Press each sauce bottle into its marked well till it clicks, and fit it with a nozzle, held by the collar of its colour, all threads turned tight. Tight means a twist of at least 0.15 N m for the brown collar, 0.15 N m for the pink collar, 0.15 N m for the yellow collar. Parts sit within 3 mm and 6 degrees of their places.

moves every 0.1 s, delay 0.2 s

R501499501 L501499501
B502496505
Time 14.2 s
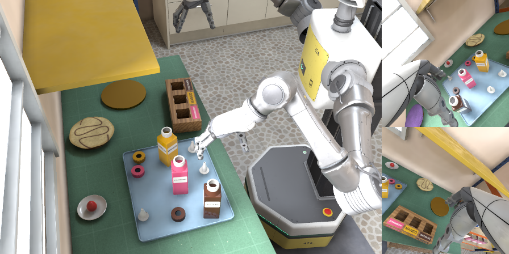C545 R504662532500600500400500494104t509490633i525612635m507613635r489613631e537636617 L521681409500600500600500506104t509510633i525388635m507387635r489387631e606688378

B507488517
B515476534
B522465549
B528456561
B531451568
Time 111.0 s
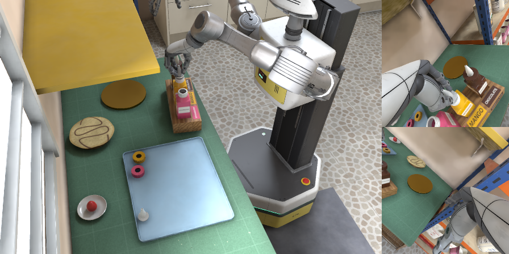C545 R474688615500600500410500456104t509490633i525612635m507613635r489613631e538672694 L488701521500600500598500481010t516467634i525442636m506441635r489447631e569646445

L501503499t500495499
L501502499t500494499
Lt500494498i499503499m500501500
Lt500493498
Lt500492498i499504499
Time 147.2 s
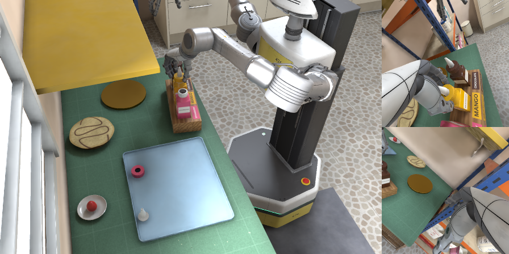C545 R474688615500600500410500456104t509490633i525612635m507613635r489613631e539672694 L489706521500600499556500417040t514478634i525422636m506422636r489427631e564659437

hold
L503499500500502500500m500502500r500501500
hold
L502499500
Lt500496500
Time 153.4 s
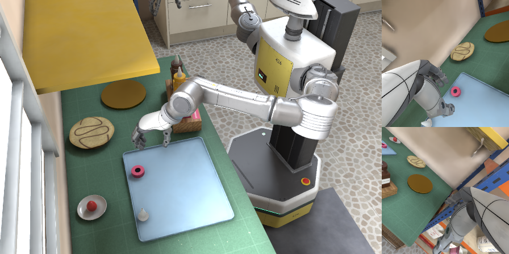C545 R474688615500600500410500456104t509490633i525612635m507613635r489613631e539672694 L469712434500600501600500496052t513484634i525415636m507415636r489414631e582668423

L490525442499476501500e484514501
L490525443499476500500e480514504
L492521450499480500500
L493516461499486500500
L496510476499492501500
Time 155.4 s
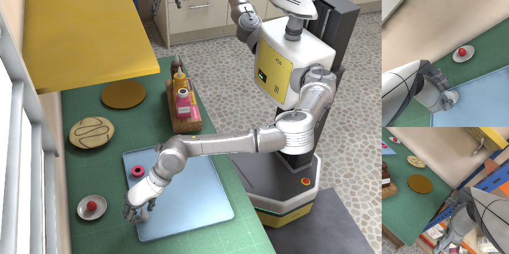C545 R474688615500600500410500456104t509490633i525612635m507613635r489613631e539672694 L462739395501600499588500547025t515472634i525430636m507430636r489427631e573681422

Lt501495500i500506500m500506500r500505500
Lt501495500i500506500m500506500r500505500
L501499501t501495500i500507500m500506500r500505500
Lt500500499i500502499m500507499r500505500
Lt501494498i499504498m500502498r500507500
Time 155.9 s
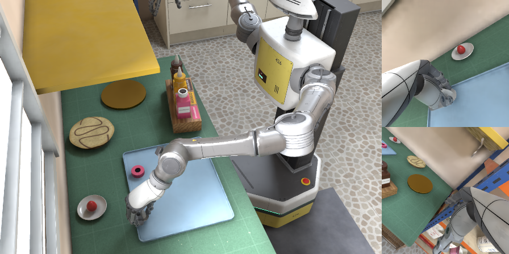C545 R474688615500600500410500456104t509490633i525612635m507613635r489613631e539672694 L462740395501600499588500547011t516466635i525438636m507439636r489435632e573682422

L501500500t501488496i499505497r500509500
Lt501488497
Lt501490497
Lt501491498m499503499
Lt501492498i498507498
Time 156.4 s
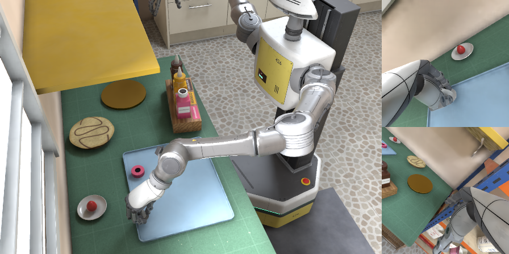C545 R474688615500600500410500456104t509490633i525612635m507613635r489613631e539672694 L462741395501600499588500547009t516465634i526439636m507440635r489445632e573682422

L501498500
L501492500
L501485500e498492504
L502475500t500493499i499506498m500501500
L502468504t500493499
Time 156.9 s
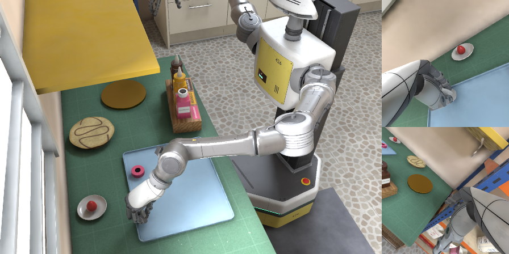C545 R474688615500600500410500456104t509490633i525612635m507613635r489613631e539672694 L462739395501600499588500547008t516465634i525439636m506441635r489446632e572680422

L505467515500501500500t500493498
L509469528500503500500t500493498
L512471540500504500500
L514473548501505500500t500492498i499507498e516479502
L516475554501505500500
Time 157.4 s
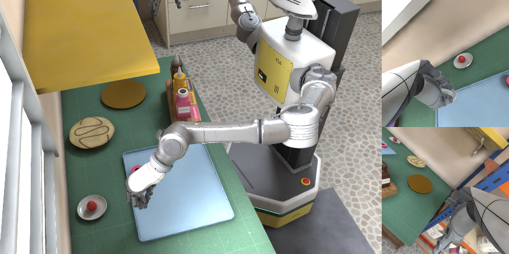C545 R474688615500600500410500456104t509490633i525612635m507613635r489613631e539672694 L464724403500600499589500545009t516465634i525439636m506441636r489446632e578672423

L517476557501505499500t500492498
L517478559500506499500t500492498
L516479559501506499500t500492498
L517480560501506500500t500492498e505482508
L517481560501505499500t500492498e503481510
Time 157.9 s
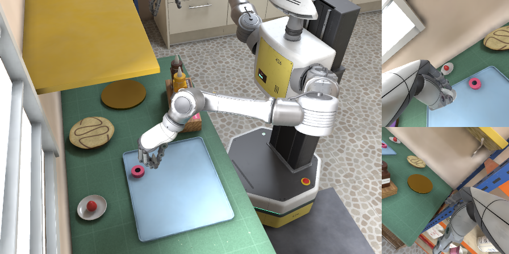C545 R474688615500600500410500456104t509490633i525612635m507613635r489613631e539672694 L473711432500600498593501536009t516465634i525439636m506441636r489446632e585662424

L517481560501505499500t500492498e500482510
L517482561501506499500t500492498e497483511
L517483561501506500500t500492498e496483513
L517484560501505500500t500492498
L517485559501505499500t500492498
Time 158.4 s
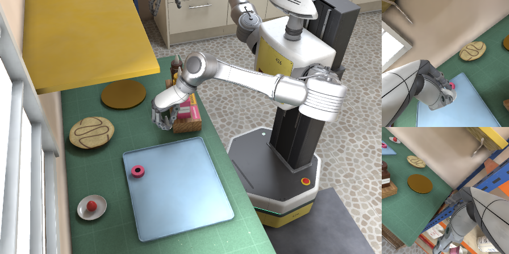C545 R474688615500600500410500456104t509490633i525612635m507613635r489613631e539672694 L482702463500600499596500527009t516465634i525439636m506441636r489446632e586652430

L516487556500506499500t500493498
L514491550500506500500t500493498
L513495544501505500500t500492498e491488514
L511500533501504499500t500492498e492491511
L507503522501503499500t499492498e493496507
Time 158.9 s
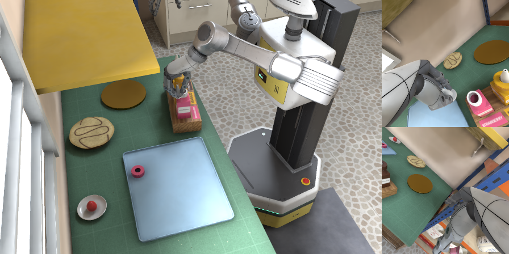C545 R474688615500600500410500456104t509490633i525612635m507613635r489613631e538672694 L490696492500600499598500518009t516465634i525439636m506441636r489446632e582645437

L504503510t499492498
L502501503t499492498
Lt499492498
Lt499492498
Lt499492498
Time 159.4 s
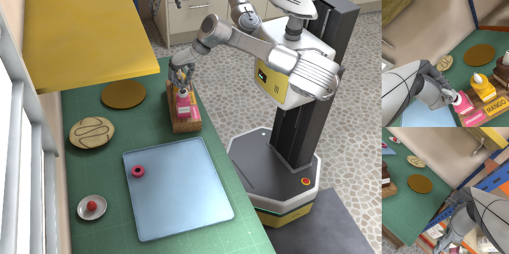C545 R474688615500600500410500456104t509490633i525612635m507613635r489613631e538673694 L492697500501600500599499515009t516465634i525439636m506441636r489446632e581643439

L502501499t499492498
L503502499t499492498
L502503499t499492498
L502504499t499492498
L501505500t499492498
L501505500t499492498
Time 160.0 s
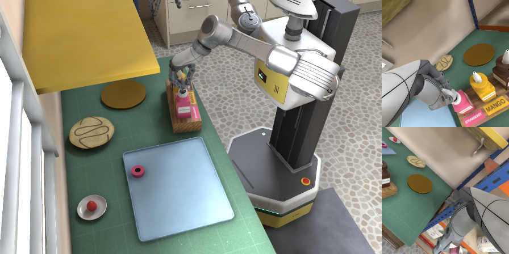C545 R474688615500600500410500456104t509490633i525612635m507613635r489613631e538673694 L492698500501600500599499515009t516465634i525439636m506441636r489446632e581644439

L502505500t499492498
L502505499t499492498
L501505499t499493498
L501506500t499493498
L501499500t499493498
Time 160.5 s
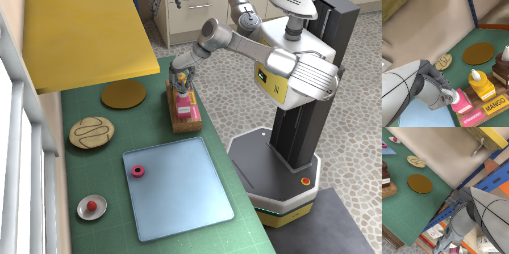C545 R474688615500600500410500456104t509490633i525612635m507613635r489613631e538672694 L492700500501600500599500515009t516465634i525439636m506441636r489446632e580645438

Lt499493498
Lt499493498
Lt499493498
Lt499493498
Lt499493498
